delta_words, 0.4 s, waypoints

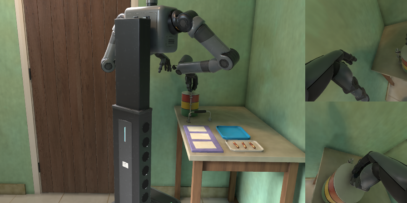R 261 335 1748, 4 100 2, 54 -4 84, 13, tips 17 31 123, 25 58 124, 6 63 125, -13 55 121. L 90 232 1892, -1 100 0, -63 -1 -77, 96, tips 17 13 122, 29 -106 123, 6 -107 125, -18 -107 121. Base. Camera 1343, 0 24 97, 100 -2 0

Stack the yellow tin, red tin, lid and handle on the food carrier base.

R up 1 open 2t500499500i500502500m500502500r500502500 L right 0 B500500500
